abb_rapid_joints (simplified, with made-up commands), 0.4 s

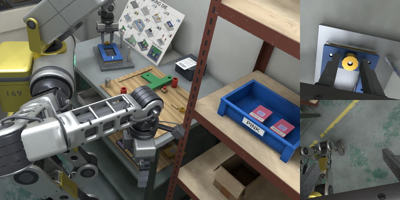R joints 25 120 -10 124 122 -88 25, 275 -375 316, 0 0 -100, 0 -100 0, 110. L joints 58 98 -85 74 102 -65 72, 262 653 67, 0 0 -100, 99 14 0, 36. Torso joints 387. Base. Camera 153 -895 985, 19 74 -65, 98 -16 10
T_ROB_R: MoveAbsJ [24.7,120.1,-9.6,124.5,122.3,-88.5,24.9], v10, fine, tool0;
T_ROB_R: g_MoveTo 110.0;
T_ROB_L: MoveAbsJ [57.6,97.6,-85.0,74.0,102.2,-65.5,72.3], v10, fine, tool0;
T_ROB_L: g_MoveTo 35.6;
Set_torso [387.2];
Set_base [0.0,0.0,0.0];

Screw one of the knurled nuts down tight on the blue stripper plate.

T_ROB_L: MoveAbsJ [54.7,97.8,-82.8,74.5,102.4,-64.7,122.3], v30, fine, tool0;
